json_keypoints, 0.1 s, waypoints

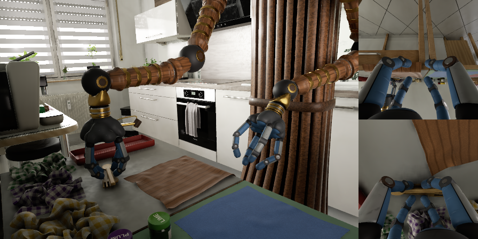R 769 -94 783, 0 0 -100, 87 50 0, 37, tips 0 -30 176, 29 -5 175, -4 27 175, -26 3 175. L 386 156 788, 70 0 -71, -50 71 -49, 56, tips 0 38 179, 38 0 179, 0 -38 179, -37 0 179. Base. Camera 1007 630 1100, -58 -79 -22, -80 60 -5
{"right": {"points": [769.6, -93.8, 902.6, 744.6, -108.6, 782.7, 794.2, -80.1, 782.5], "thumb": [0.0, -30.2, 175.6], "index": [28.9, -5.0, 175.3], "middle": [-4.2, 26.6, 175.0], "ring": [-26.3, 2.8, 175.0]}, "left": {"points": [301.4, 156.7, 873.7, 366.8, 183.5, 769.6, 404.6, 129.4, 807.0], "thumb": [0.0, 37.7, 179.1], "index": [37.8, 0.0, 179.2], "middle": [0.1, -37.8, 179.1], "ring": [-37.3, 0.1, 179.1]}, "base": [0.0, 0.0, 0.000]}

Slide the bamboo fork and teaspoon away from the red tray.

{"right": {"points": [767.8, -94.1, 916.3, 733.9, -114.8, 795.8, 805.0, -73.7, 796.7], "thumb": [0.0, -41.9, 178.6], "index": [41.8, -0.5, 178.5], "middle": [0.1, 42.0, 178.5], "ring": [-42.1, -0.2, 178.3]}, "left": {"points": [301.2, 156.7, 873.9, 366.6, 183.6, 769.7, 404.5, 129.3, 807.2], "thumb": [0.0, 37.8, 179.1], "index": [37.8, 0.0, 179.1], "middle": [-0.7, -37.6, 179.0], "ring": [-37.6, 0.0, 179.3]}, "base": [0.2, 0.1, -0.001]}
